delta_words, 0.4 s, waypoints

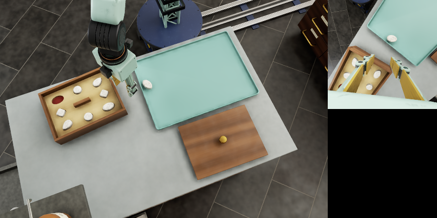R -173 975 439, -1 100 -2, 77 0 -64, 66. Camera 1083, -2 94 33, 100 2 0

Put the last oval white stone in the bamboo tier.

R right 74 down 11 away 45 tipaway 1 cw 2 tipright 1
